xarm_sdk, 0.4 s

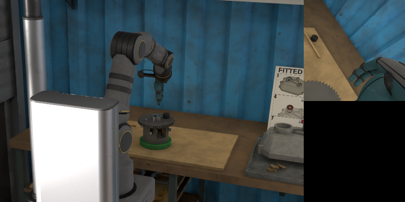R 550 12 171, 0 0 -100, 97 26 0, 38, tips 13 14 104, 20 64 105, 5 65 105. Base. Camera -1179 -529 760, 90 30 -31, 32 -95 2
arm.set_servo_cartesian([549.7, 11.6, 170.7, 180.0, 0.0, 105.1])
arm.set_gripper_position(399)
arm.move_thumb(12.9, 14.0, 103.9)
arm.move_index(20.1, 64.3, 105.0)
arm.move_middle(5.4, 64.6, 105.0)
base.move(0.0, 0.0, 0.0)

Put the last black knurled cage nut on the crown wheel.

arm.set_servo_cartesian([604.0, 113.6, 184.1, 180.3, 0.0, 107.0])
arm.move_thumb(13.0, 13.7, 104.0)
arm.move_index(20.1, 64.4, 104.9)
arm.move_middle(5.4, 64.2, 105.0)
